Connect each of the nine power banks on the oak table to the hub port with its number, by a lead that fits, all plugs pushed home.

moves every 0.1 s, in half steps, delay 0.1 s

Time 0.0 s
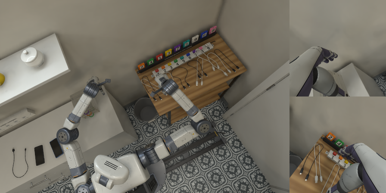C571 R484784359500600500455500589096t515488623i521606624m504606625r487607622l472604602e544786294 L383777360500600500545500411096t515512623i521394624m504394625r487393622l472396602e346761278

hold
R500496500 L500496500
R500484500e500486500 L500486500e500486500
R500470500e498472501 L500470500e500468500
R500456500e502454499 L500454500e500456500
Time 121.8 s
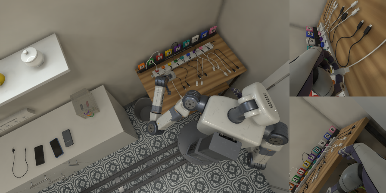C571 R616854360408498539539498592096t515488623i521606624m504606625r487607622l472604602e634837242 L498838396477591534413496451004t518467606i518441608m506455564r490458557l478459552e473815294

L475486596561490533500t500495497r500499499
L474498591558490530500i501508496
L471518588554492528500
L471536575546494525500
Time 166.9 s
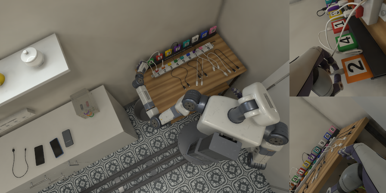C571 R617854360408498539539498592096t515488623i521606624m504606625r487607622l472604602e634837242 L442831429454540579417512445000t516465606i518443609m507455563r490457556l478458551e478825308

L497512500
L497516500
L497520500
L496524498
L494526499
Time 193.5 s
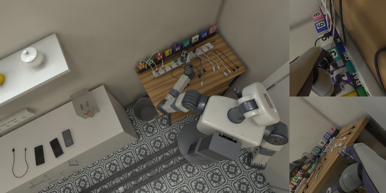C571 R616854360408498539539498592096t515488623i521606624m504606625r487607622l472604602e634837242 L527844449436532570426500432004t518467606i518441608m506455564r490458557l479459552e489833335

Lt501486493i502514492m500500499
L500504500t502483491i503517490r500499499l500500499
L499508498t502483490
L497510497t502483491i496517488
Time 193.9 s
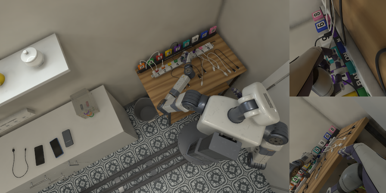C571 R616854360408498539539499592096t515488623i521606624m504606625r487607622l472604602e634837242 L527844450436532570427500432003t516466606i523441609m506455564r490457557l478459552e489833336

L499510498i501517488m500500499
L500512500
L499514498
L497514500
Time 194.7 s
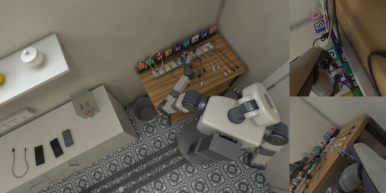C571 R617854360408498539539498592096t515488623i521606624m504606625r487607622l472604602e634837242 L527846449436531570426501432002t514465606i518441608m506455563r490457556l478458551e490834334

L497510500t505485491i503515490m500500501
L497506500t504493496i501507495m500501505r500500503l501501503
L497504500t504503500i500497498m500501506r500503505l501502507
L500500500t503507502i499493499m500502508r500503509l500502505
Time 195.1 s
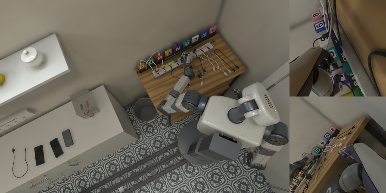C571 R617854360408498539539498592096t515488623i521606624m504606625r487607622l472604602e634837242 L526846449436532570426501432002t514465606i519441608m506456564r490457557l478459552e490834334

L500494500496508498500t502507503i499493500
L500486500495514497500t500505501i499494501m500500505l500500502
L497484500491520495500t500501499i500499500m500499503
L497486500491520495500
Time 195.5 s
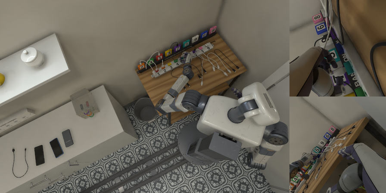C571 R616854360408498539539499592096t515488623i521606624m504606625r487607622l472604602e634837242 L527845449441535572423500437012t517472608i517433608m506457573r490460566l478461557e486832335

L497484503492522494500i500501500l501500501
L498486501492520494500
L498486501491520495500l500500501
L498488501491518495500
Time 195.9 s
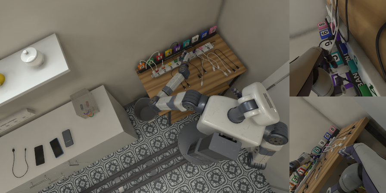C571 R616854360408498539539499592096t515488623i521606624m504606625r487607622l472604602e634837242 L527842450453541578414500448012t517472606i517434608m506457574r490460566l479461559e475823339

L498494501493512495500
hold
hold
hold
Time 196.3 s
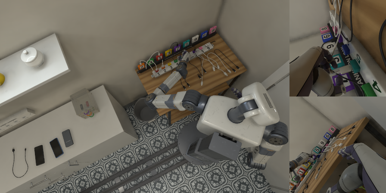C571 R616854360408498539539499592096t515488623i521606624m504606625r487607622l472604602e634837242 L527841450459545579411500455012t517472606i517434608m506457574r490460566l478460559e468816342

Lt500495500i501505500
L501500502
Li501505500
Li500505500
Lt500499500i500505500
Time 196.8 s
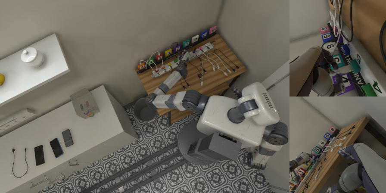C571 R616854360408498539539499592096t515488623i521606624m504606625r487607622l472604602e634837242 L527841450459545579411500454005t517467606i518439608m506457574r490460566l478460559e469816342

Lt500499500i500505500
L498504501t500498500i501505500
L497508500t500497500i501505500
L497510500t500496500i501505500
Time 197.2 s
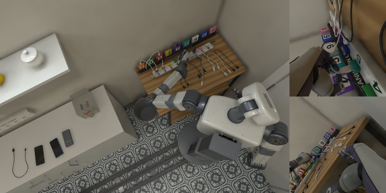C571 R616854360408498539539498592096t515488623i521606624m504606625r487607622l472604602e634837242 L527841450459545579411500454000t517466607i519444608m506457574r490460566l478460559e469816342

L499514498t500498498i500503498
L497518500t502490494i502510493m500500498r500499498l501500498
L496522498t503483489i503516488m500500497r500500497
L493524498t503482489i504518488m500500497l501500497
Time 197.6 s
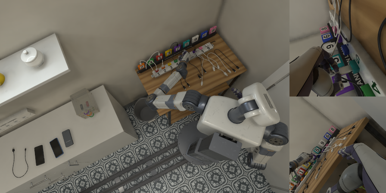C571 R617854360408498539539498592096t515488623i521606624m504606625r487607622l472604602e634837242 L527842450460545580411500455000t517463606i519447607m506457574r490460565l478460559e469817341

L493528498m500500497r500500497
L492532496t503485491m500500497r500500497l500500498
L492534496i504517490m500500497r500500497l500500498
L492536496i504517489m500500497r500500497l500500498
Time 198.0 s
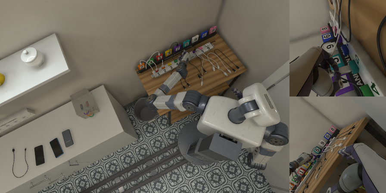C571 R617854360408498539539498592096t515488623i521606624m504606625r487607622l472604602e634837242 L527843450460544580411501455000t517461605i519447606m507456570r490460562l479460556e470817341

L492536496
Lt503484490m500500497r500499497l500499498
hold
Lm500500497l500499498
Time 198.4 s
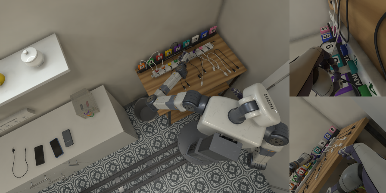C571 R617854360408498539539498592096t515488623i521606624m504606625r487607622l472604602e634837242 L527843450460544580411502455000t517461605i519447607m507456567r490460559l479460554e470818340

hold
Lm500499498r499499499l500499498
L492532496t503487492i503515491m500499500r499499500l500499500
L495524497t502496497i501505496m500501503r500501502l501501503
L496514498t501506501i499493500m500501508r500501506l500501503
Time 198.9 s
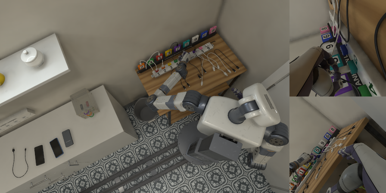C571 R617854360408498539539498592096t515488623i521606624m504606625r487607622l472604602e634837242 L527843450460544580411502455000t517461605i519447607m507456563r490459557l478458551e470818340

L500506500t501510503i499489501m500501509l501502507
L500500500t501512504i498488502r500500504
Lt501508502i499490502m499499503
L506488492496500498500t500502500i499497501m499499502r500500502l500500502
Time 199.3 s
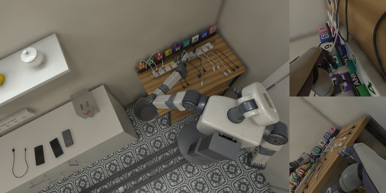C571 R616854360408498539539499592096t515488623i521606624m504606625r487607622l472604602e634837242 L526844450459546579411500454010t518471608i518436608m507457573r490460563l479461558e469817341

L514480476487500493500t500499499i500501500r500500502
L523470458476500486500m500500501r500500502
L531466446465498479500
L539470440457498476500r500500501
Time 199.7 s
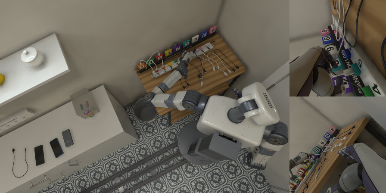C571 R616854360408498539539499592096t515488623i521606624m504606625r487607622l472604602e634837242 L530840445463556574411501454011t518471607i517435608m506456574r490460565l479461560e466813343

L543482442452498472500
L545494445449498472500
L545502448448498471500
L545506451446498469500
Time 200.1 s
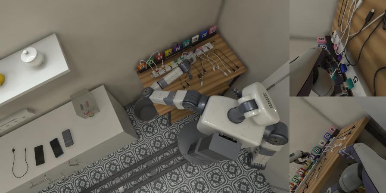C571 R616854360408498539539498592096t515488623i521606624m504606625r487607622l472604602e634837242 L537837434473580554412502453010t518471607i517435608m506456574r490460566l479461560e463806350

L546508452446498469500
L546510452445496470500
L546510452448496471500
L545516453446498469500
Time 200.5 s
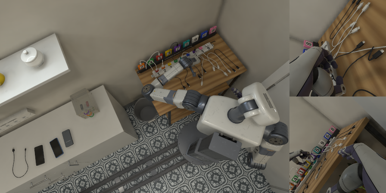C571 R616854360408498539539498592096t515488623i521606624m504606625r487607622l472604602e634837242 L548840421492598516413501450010t518471607i517435608m506456574r490460566l479461560e464805355

L540524457448498471500
L532538466450498471500
L524556475452498472500
L514564486459498474500
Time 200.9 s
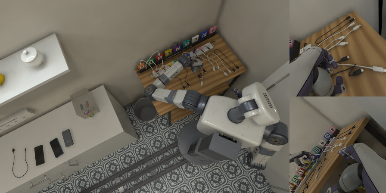C571 R616854360408498539539499592096t515488623i521606624m504606625r487607622l472604602e634837242 L556845412512598482414501448010t518471607i517435608m506456574r490460566l479461560e468809356

L505560496469498481500e530536489
L500544500480498488500
L500522500
hold
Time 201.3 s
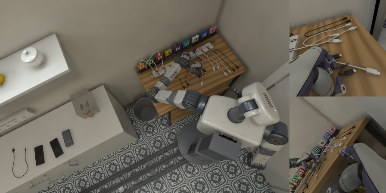C571 R616854360408498539539499592096t515488623i521606624m504606625r487607622l472604602e634837242 L558855410524590463415501447010t518471607i517435608m506456574r490460566l479461560e473816354

L500500500
hold
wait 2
L507504487500510500500
L514506473500518500500
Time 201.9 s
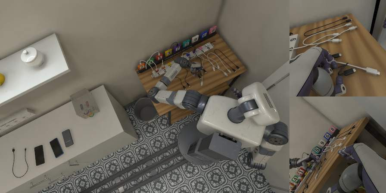C571 R616854360408498539539499592096t515488623i521606624m504606625r487607622l472604602e634837242 L558855410523590463415500447010t518471607i517435608m506456574r490460566l479461560e474816354

L522510461500526500500
L526510459500530500500
L521516465500526500500
L512518477500516500500
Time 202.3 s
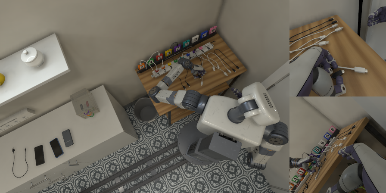C571 R616854360408498539539498592096t515488623i521606624m504606625r487607622l472604602e634837242 L561857403517590460408500461010t518471607i517435608m506456574r490460566l479461560e476817355

L495514484
L481504490
L471500490
L472498492
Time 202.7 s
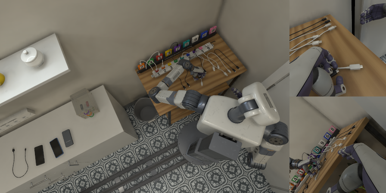C571 R616854360408498539539499592096t515488623i521606624m504606625r487607622l472604602e634837242 L560859400515590459405500468010t518471607i517435608m506456574r490460566l479461560e475817354

L483488501498498501500
L496476514500492500500
L502478534500482500500
L502488547500474500500
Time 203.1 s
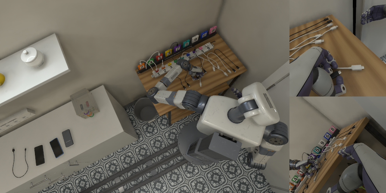C571 R616854360408498539539499592096t515488623i521606624m504606625r487607622l472604602e634837242 L558857401516590459407500464010t518471607i517435608m506456574r490460566l479461560e472815353

L500496551500472500500
L500496541500476500500
L499498524
L500500510500494500500
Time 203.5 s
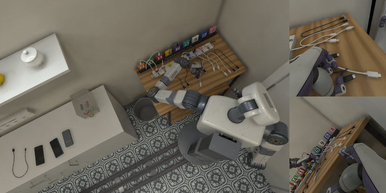C571 R616854360408498539539499592096t515488623i521606624m504606625r487607622l472604602e634837242 L558855410522590462414500449010t518471607i517435608m506456574r490460566l479461560e474816354

hold
hold
hold
L497506484500502500500t500498499i501502499
L494512471500504500500t500493497i501507497m500500498r500500498l500500498
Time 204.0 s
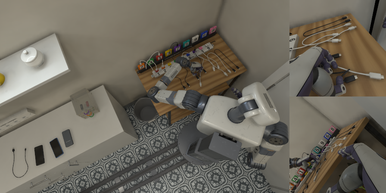C571 R616854360408498539539499592096t515488623i521606624m504606625r487607622l472604602e634837242 L558856410523590462415500448010t518471607i517435608m506456574r490460566l479461560e474816355

L492520465500506500500t500497499i501503499m500500499r500500499l500500499
L494522471500506500500t500493497i501507497m500500498r500499498l500500498
L496524483t499503502i499498502m500500502r500500501l500500501
L499522493
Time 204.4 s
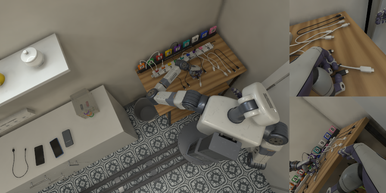C571 R616854360408498539539498592096t515488623i521606624m504606625r487607622l472604602e634837242 L557859404522590462413500451001t518465604i519441605m506456572r490460564l478461558e472816351

L499518498t499506503m500500502
Lt499507504i500497501r500500501
Lt498508506
Lt497509507i499497501
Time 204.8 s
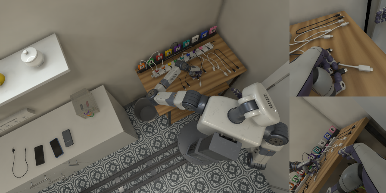C571 R616854360408498539539498592096t515488623i521606624m504606625r487607622l472604602e634837242 L557860404522590462413501451002t519464602i518438607m506457574r490460566l478461559e472816350

Lt497509507
Lt496510507
Lt496510507
Lt496508507
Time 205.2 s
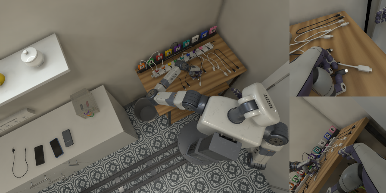C571 R616854360408498539539498592096t515488623i521606624m504606625r487607622l472604602e634837242 L556860404522590462413500451010t518471606i518437608m506457574r490460566l478461559e472816350

Lt498501502
Lt498500501
Lt499499501
L500510497500500500500t498502501i499496501
L500510497
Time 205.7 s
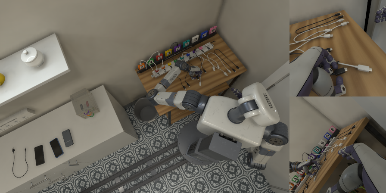C571 R616854360408498539539498592096t515488623i521606624m504606625r487607622l472604602e634837242 L557860404522590462413500451010t517472607i518436608m506457574r490460566l478461559e472816350

L497510497
Lt499502501
Li499497501
hold
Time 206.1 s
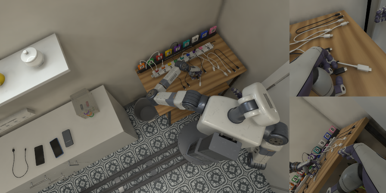C571 R616854360408498539539498592096t515488623i521606624m504606625r487607622l472604602e634837242 L556860404522590462413500451010t517471606i517435608m506457574r490460566l478461559e471816350

hold
Lt500497501i500503501
Lt500497500i500504500
Lt500496500i500505500
Li501505500
Lt500497500i500501500
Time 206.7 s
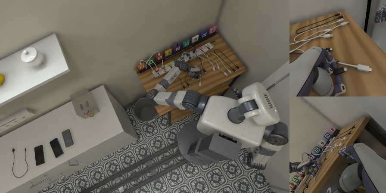C571 R616854360408498539539498592096t515488623i521606624m504606625r487607622l472604602e634837242 L556861404522590462413501451008t518469606i518436608m506457574r490460566l478461559e472816350

hold
Lt500500499i500503498m500500499
Lt500498498i501506497m500500497r500500497l501500498
Lt500495497i501509496
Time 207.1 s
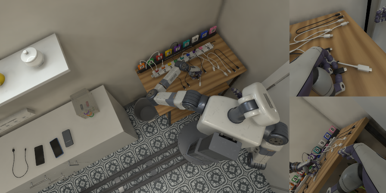C571 R616854360408498539539498592096t515488623i521606624m504606625r487607622l472604602e634837242 L556861404522590462413501451005t518466606i518437608m506457574r490460566l478461559e472816350

Li501508498m500500497r500500497l501500497
Lm500500497r500500497
Lm500500497r500500497l501500498
Lt500496499i501507498m500500497r500500497l500500498
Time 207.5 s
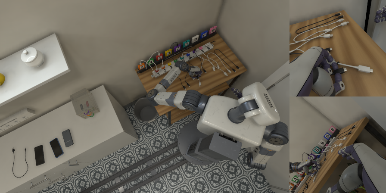C571 R617854360408498539539499592096t515488623i521606624m504606625r487607622l472604602e634837242 L557861404522590462413501451002t518465605i518440606m506457570r490460563l479461557e472816350

Lm500500497r500500497l500500498
L497502497t500495498m500500497l500500498
L499490496i501508498m500500497r500499497l500499498
L505478493m500500497l500499498
